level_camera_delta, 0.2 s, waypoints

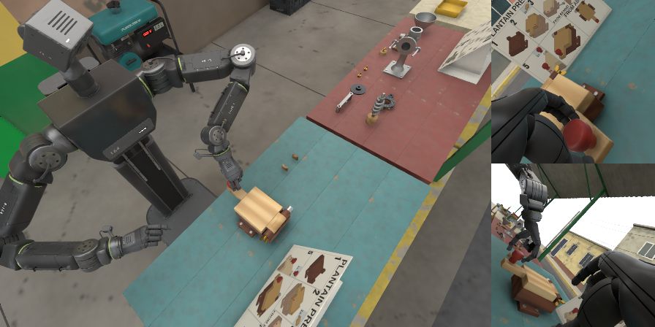R -334 748 233, 63 74 23, 70 -67 25, 37, tips 13 5 105, 13 73 106, 5 37 62, -8 34 56, -18 33 50. L -129 808 437, -1 100 3, -53 -3 85, 43, tips 12 -11 104, 20 -67 105, 5 -67 106, -9 -34 55, -18 -33 50. Base. Camera 923, -8 84 54, 100 9 0

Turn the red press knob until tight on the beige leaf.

R500500500500500500499t500501500i500500500m500500500r500500500l500500500 L496499494498453501501t500500500i500500500m500500500r500500500l500500500 B500500500
